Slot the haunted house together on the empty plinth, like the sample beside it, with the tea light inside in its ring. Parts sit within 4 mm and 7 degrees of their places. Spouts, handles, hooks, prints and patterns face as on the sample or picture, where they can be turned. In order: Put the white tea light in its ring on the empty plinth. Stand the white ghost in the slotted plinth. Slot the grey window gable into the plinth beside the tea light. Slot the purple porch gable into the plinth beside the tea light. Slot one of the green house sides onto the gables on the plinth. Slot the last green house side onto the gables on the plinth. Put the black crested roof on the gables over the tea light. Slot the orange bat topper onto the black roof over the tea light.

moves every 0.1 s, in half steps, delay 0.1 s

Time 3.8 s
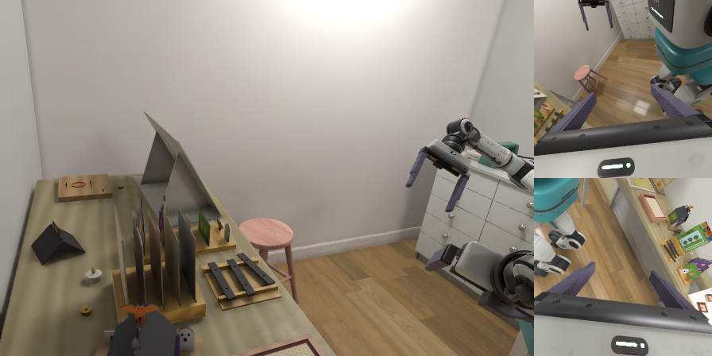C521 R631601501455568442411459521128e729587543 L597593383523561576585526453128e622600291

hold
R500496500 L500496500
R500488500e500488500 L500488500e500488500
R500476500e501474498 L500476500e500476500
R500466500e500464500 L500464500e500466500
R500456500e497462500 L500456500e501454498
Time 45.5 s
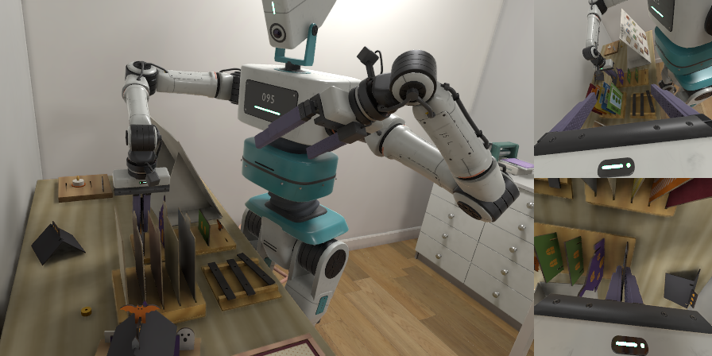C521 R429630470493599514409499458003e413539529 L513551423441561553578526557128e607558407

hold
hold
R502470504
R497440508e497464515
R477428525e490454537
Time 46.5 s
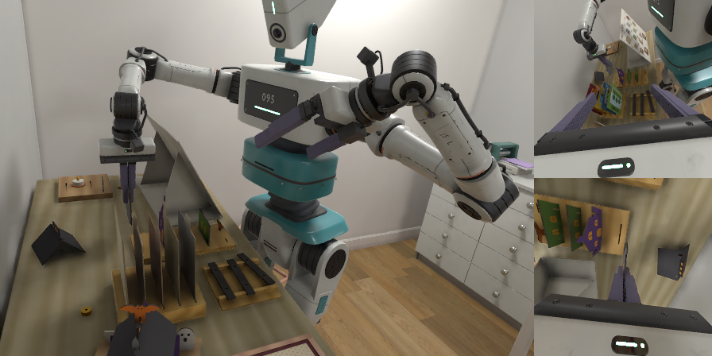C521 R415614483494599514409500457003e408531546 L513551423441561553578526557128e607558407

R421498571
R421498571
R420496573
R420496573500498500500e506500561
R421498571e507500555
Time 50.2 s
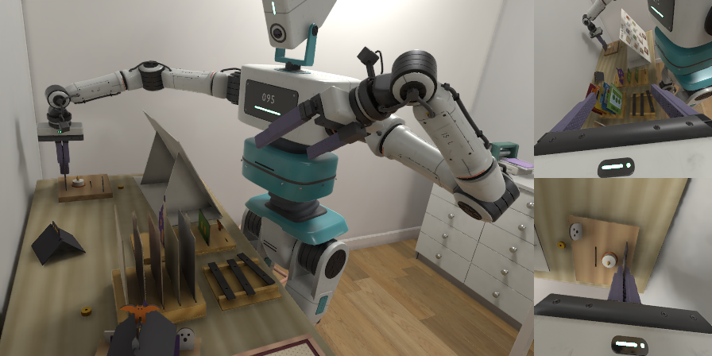C521 R339628552493599514411500455003e408543578 L513551423441561553578526557128e607558407

R500516500
hold
hold
R500506500500500500500
R500500500500500500512
hold
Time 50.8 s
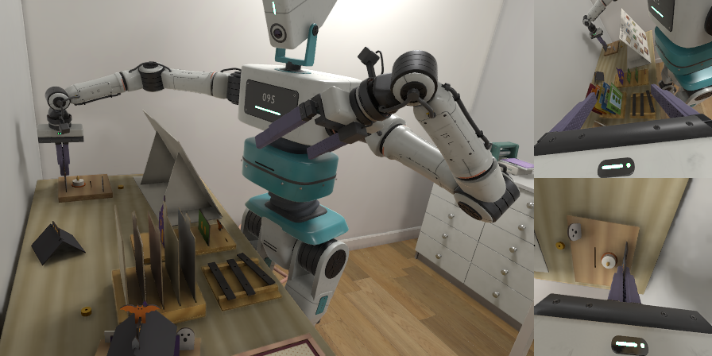C521 R339629552493599514410500455003e408543578 L513551423441561553578526557128e607558407

hold
hold
hold
hold
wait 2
R500470500
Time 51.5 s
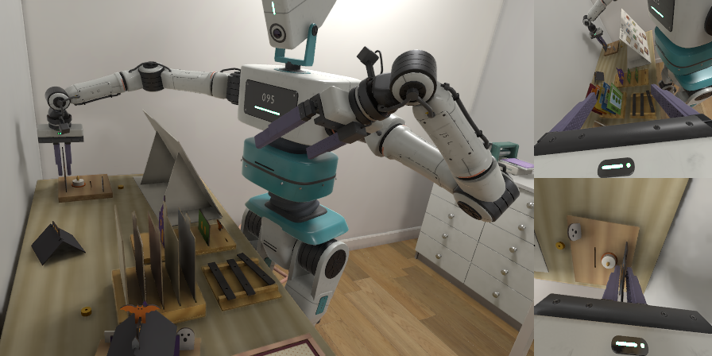C521 R339629552493599514411500455015e408543578 L513551423441561553578526557128e607558407

R500436500
R500412500
R503400500
R506396495
R517402487501500498511
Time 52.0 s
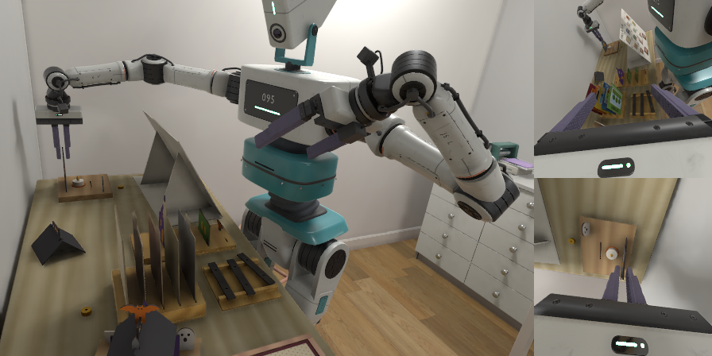C521 R340608552492599514411499455015e409535581 L513551423441561553578526557128e607558407

R542428469498502499500e510466517
R566456449497502498500
R582478441495500496500
R586492436495500496500
R587498434495502496500
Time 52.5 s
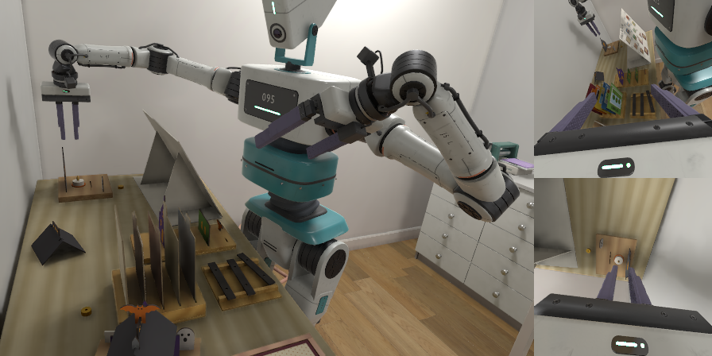C521 R353594542493599512410499456026e412530586 L513551423441561553578526557128e607558407

R588498433494502495500
R588498433494500495500
R587500434495500494500e498488489
R588500433495502494500
R588496433495502496500
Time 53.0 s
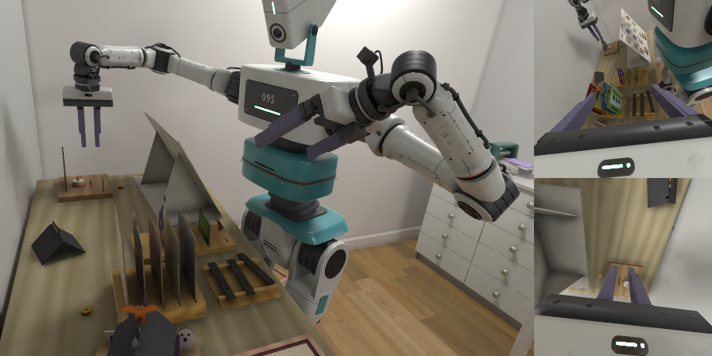C521 R377593524496600507410499456026e412529587 L513551423441561553578526557128e607558407

R588496433495500496500
R587498434494500495500
R586498436494500495500
R587496434494500495500e493484458
R587496434495500496500e495478452
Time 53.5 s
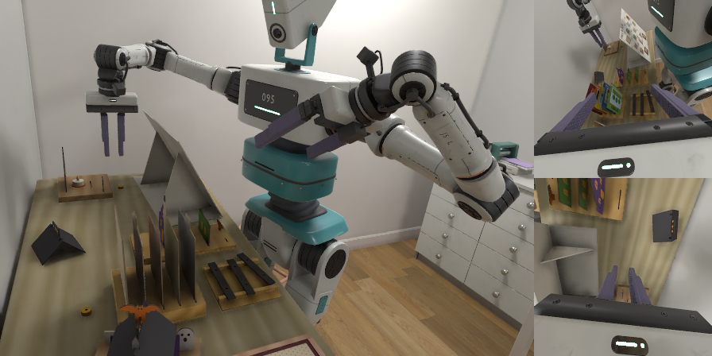C521 R401592506498600502410500457026e410526579 L513551423441561553578526557128e607558407

R585496433494500498500e496480448
R585496433492502497500e497484443
R586496436494502495500e500482438
R586498436495500496500
R583502436495500496500
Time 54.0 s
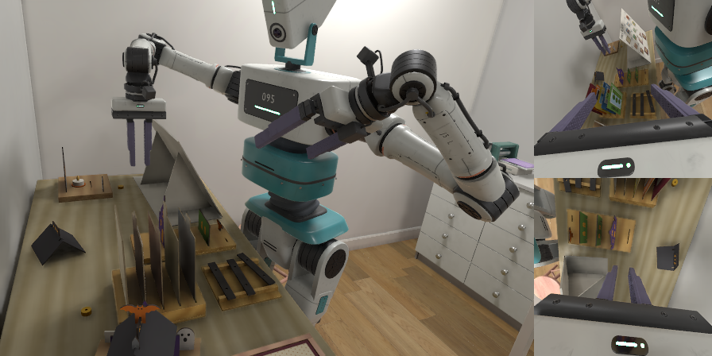C521 R426591488501600498409500458026e410520563 L513551423441561553578526557128e607558407

R571522445495500496500
R555542458495500496500
R532552476
R513550492
R504530498
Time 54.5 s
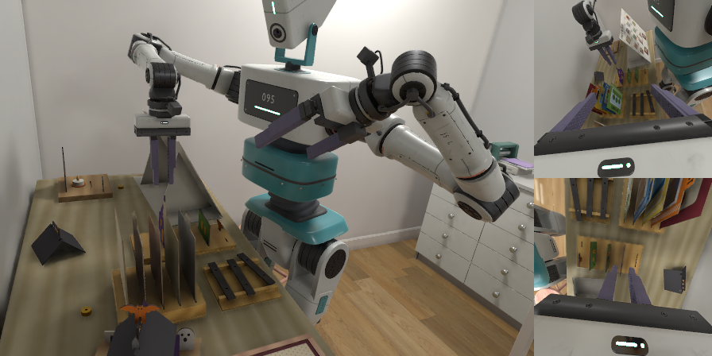C521 R443598475503600495409500458026e410521547 L513551423441561553578526557128e607558407

hold
hold
hold
hold
R497524500
R497552500e496518495
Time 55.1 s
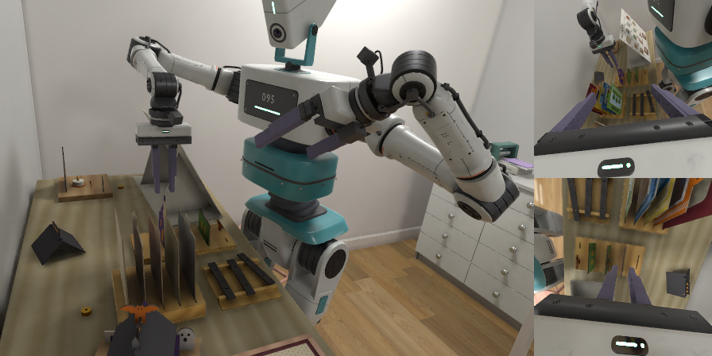C521 R443602475503600494409500458026e410523546 L513551423441561553578526557128e607558407

R498570499
R500576500
R500576500
R498570499
R500556500
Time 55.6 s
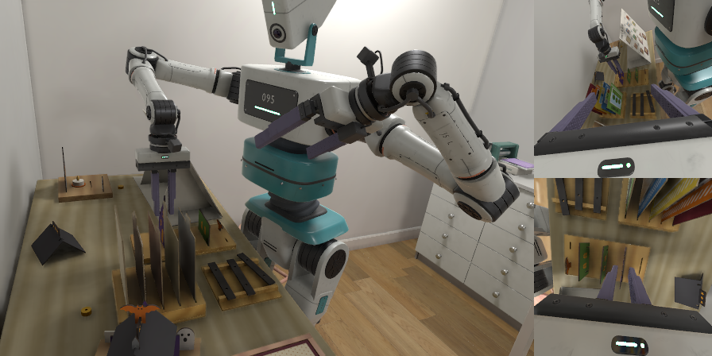C521 R443622475503600494409500458026e409534542 L513551423441561553578526557128e607558407

R500540500
R500520500
R500506500
hold
R500500500499500502474
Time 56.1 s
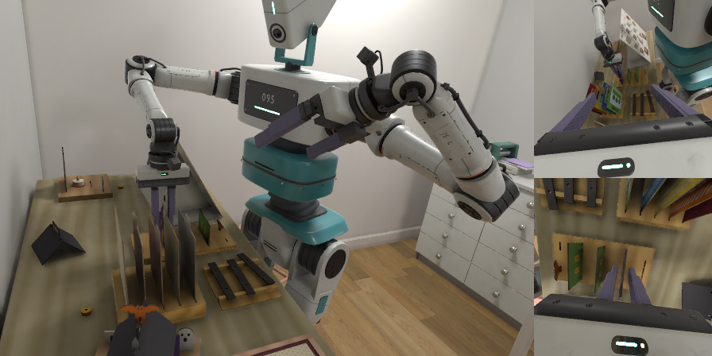C521 R443630475503600494409500458026e409537541 L513551423441561553578526557128e607558407

hold
hold
hold
hold
hold
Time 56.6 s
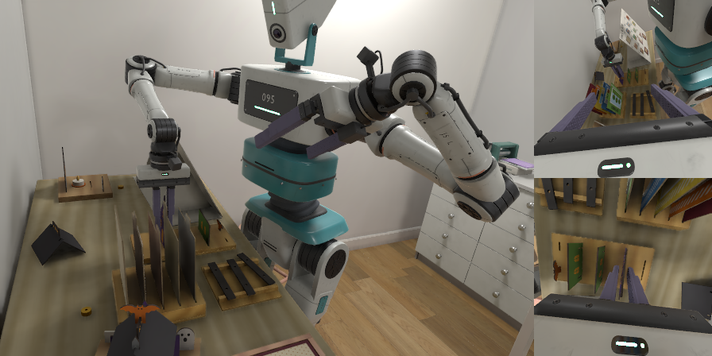C521 R443630475502600494409499458009e409537541 L513551423441561553578526557128e607558407

hold
hold
R500468503
R497438508e498462523
R477426525e496458546
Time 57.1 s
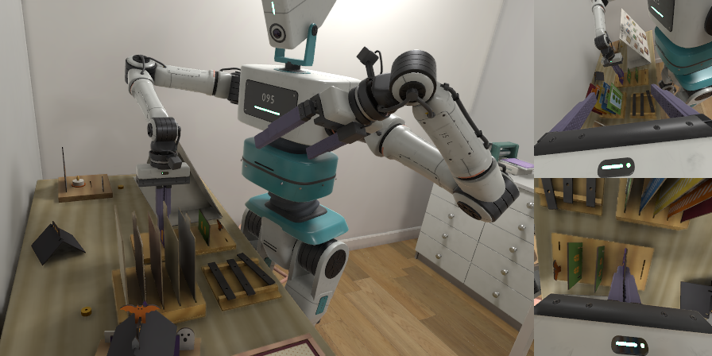C521 R442627475502600493409499458003e409535542 L513551423441561553578526557128e607558407

R452434546501500498500e495468573
R434456564
R427478573
R425490577
R423492575
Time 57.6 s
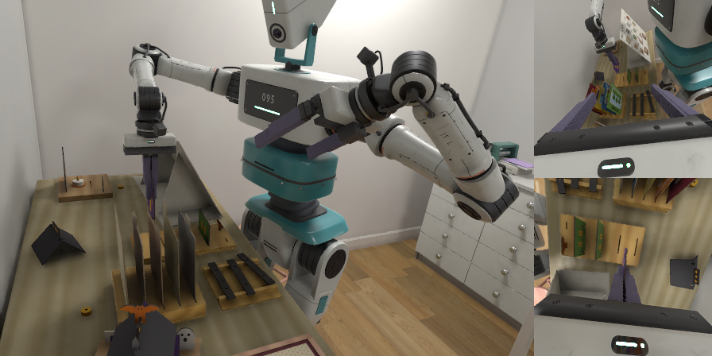C521 R429613488503600493409500458003e407529564 L513551423441561553578526557128e607558407

R422492577502498501500
R422490577e520508581
R422490577e523508574
R423490575e524514566
R423490575e523516556
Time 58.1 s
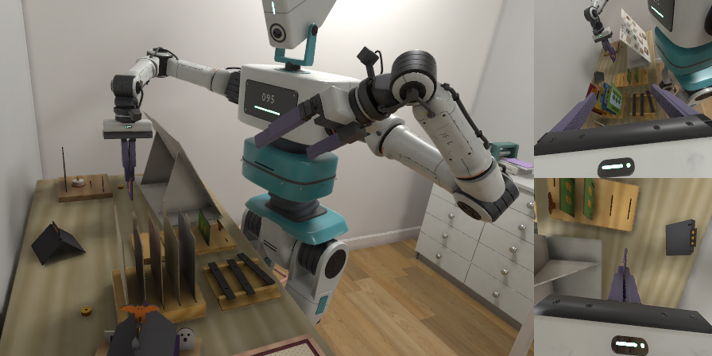C521 R408610509503600493410500457003e412533588 L513551423441561553578526557128e607558407

R423492575e524512549
R423492575502498501500
R422490577
R424492578
R423498575
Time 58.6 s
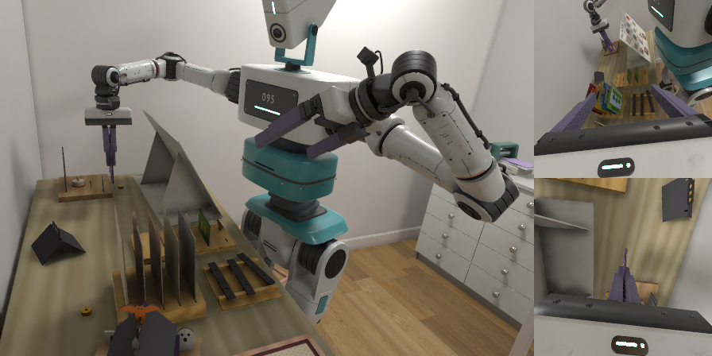C521 R384607533504600493410500456003e419537603 L513551423441561553578526557128e607558407

R423504575
R423508575
R426518572
R432530567500498503500
R450548548
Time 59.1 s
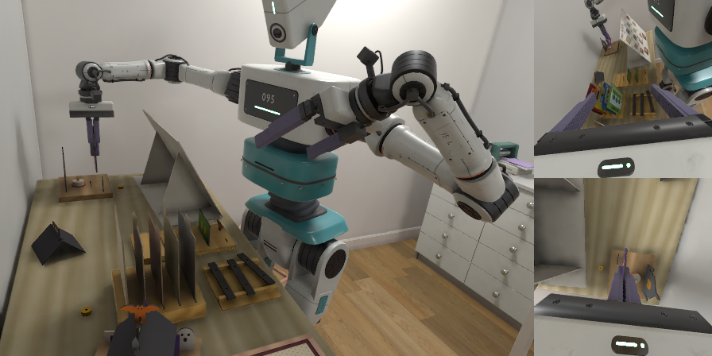C521 R365609552504600493410500456003e420539605 L513551423441561553578526557128e607558407

R470560528e491502486
R485558511
R495548504
R500530500
R501508498500500500500
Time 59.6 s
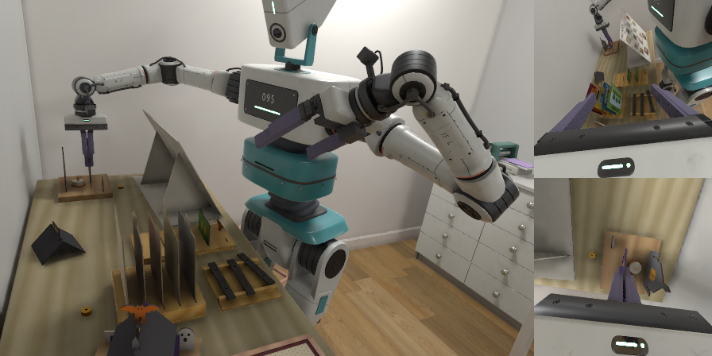C521 R357624559503600494410500456003e418540602 L513551423441561553578526557128e607558407

hold
hold
R500500500
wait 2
R500502500
R498504499
R498508499
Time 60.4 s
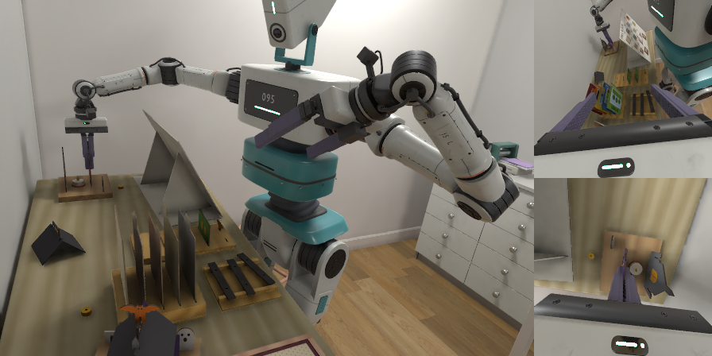C521 R357625559503600494410500456003e418541602 L513551423441561553578526557128e607558407

R500510500
R502512501
R500512500
R500512500
hold
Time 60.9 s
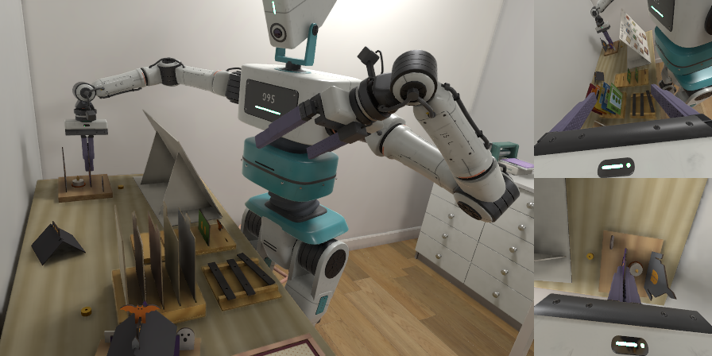C521 R357627559503600494410499456003e418541601 L514551423441561553578526557128e607558407

hold
R499504502
R499496502
R500494500
R502494501
R502500501
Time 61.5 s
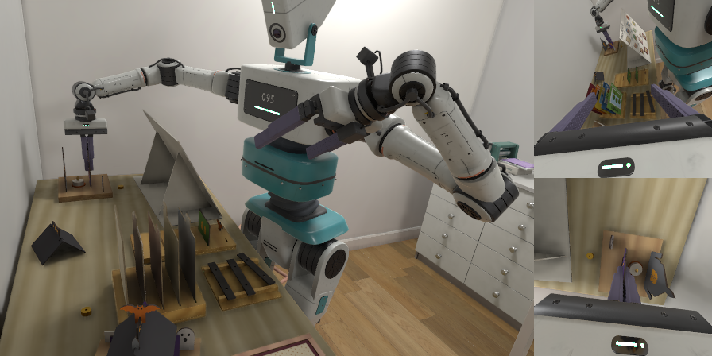C521 R357626559503600494410500456003e418541601 L513551423441561553578526557128e607558407

R500504500
R500510500
R500514500
hold
hold
